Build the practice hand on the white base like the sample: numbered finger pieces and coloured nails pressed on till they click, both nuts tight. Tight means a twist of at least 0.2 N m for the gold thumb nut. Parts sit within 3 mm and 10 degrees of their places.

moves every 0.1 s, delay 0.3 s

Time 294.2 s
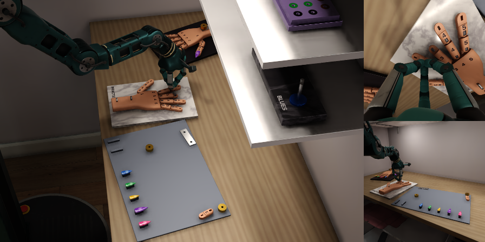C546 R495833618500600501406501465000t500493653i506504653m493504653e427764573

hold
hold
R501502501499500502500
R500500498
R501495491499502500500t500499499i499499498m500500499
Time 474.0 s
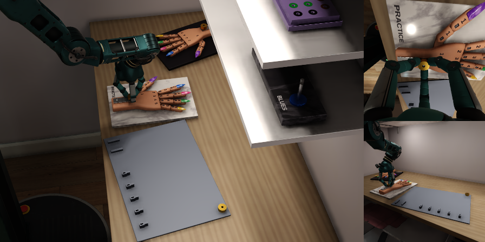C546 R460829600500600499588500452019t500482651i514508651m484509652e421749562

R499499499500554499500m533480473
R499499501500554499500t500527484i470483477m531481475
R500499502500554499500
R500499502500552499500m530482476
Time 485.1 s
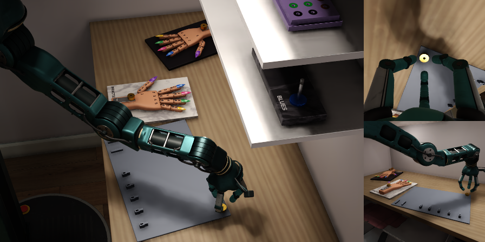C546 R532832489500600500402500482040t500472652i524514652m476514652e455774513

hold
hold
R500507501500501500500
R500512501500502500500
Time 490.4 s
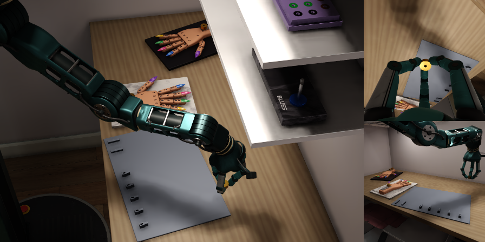C546 R532810489500600500401500484020t500484653i518510652m484509652e455753513

Ri493497497m508499497 B473500500
Ri494498497m508499497 B462500500
R494495499i494498497m508499497 B463500500
Ri493498497m508499497 B475500500
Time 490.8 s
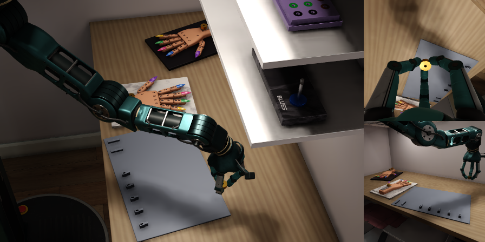C546 R528811488499600500401499484020t500484653i518510652m484509652e450753513

Ri493497497m508499497
Ri493498498m508499497
Ri493498498m508499497
Ri493498497m508499497
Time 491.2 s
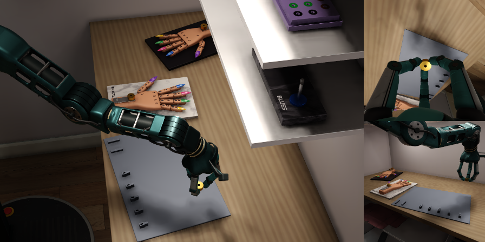C546 R514808486501600500401501485021t500484653i518510652m484509652e439753511

Ri493497497m508499497
Ri493498497m508499497
Ri493498498m508499497
Ri493498498m508499497
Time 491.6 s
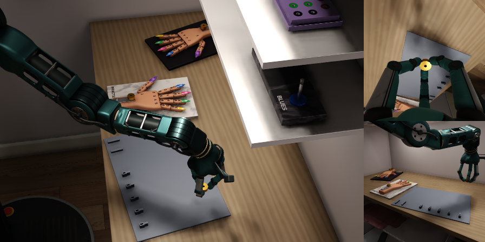C546 R517810487499600500401499484020t500484653i518510652m484509652e439753511

Ri493498497m508499497
Ri493498497m508499497
R497498502500497500500i493498497m508499497
R496498506500490500500i493498497m508499497
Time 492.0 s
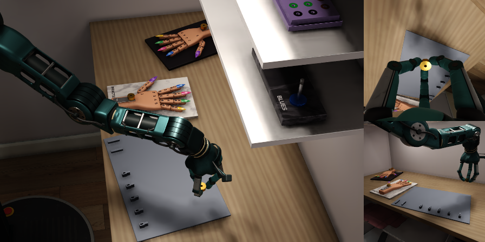C546 R517810487499600500401499485021t500484653i518510652m484509652e439753511

R495500512500481500500i493498497m508499497
R493501517500473500500i493498497m508499497
R491500520500467500500i493498498m508499497
R490499521501465500500i493498498m508499497
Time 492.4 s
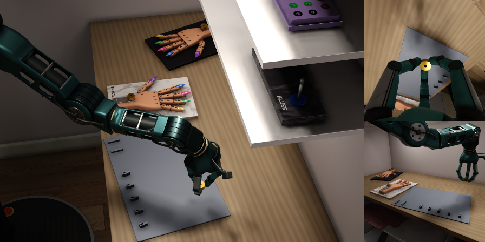C546 R515810489500600500405500470020t500484653i518510652m484509652e438754511

R489499522501465500500i493498497m508499497
R489499522501465500500i492498497m508499497
R490500522500464500500i493498497m508499497
R490500521499465499500i493498497m508499497
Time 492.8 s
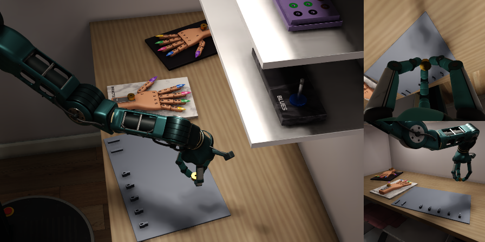C546 R511810498500600500432500427021t500484653i518510652m484509652e438754512

R490500521498467496500i493498497m508499497
R490500519496470490500i493498497m508499497
R490500517494473485500i493498497m508499497
R489500516492474482500i493498497m508499497
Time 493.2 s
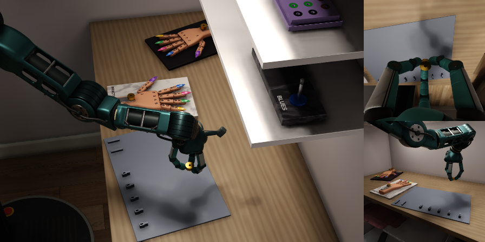C546 R507810507502600499472499404020t500484653i518510652m484509652e440754514

R489500517490474480500i493498497m508499497
R490501517488474480500i493498498m508499497
R491501517487474481500i493498498m508499497
R490501518485474482500i493498497m508499497
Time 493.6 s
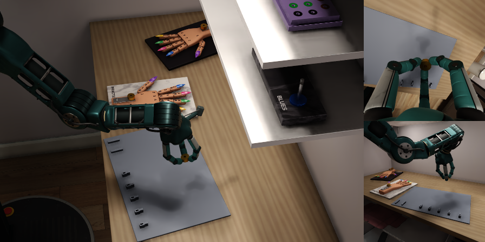C546 R503810515532595493517487402020t500484653i518510652m484509652e428771522

R490501518483474482500i492498497m508499497
R490501519482474485500i493498497m508499497
R490501520480474487500i494498497m508499497
R490500521478474490500i493498497m508499497
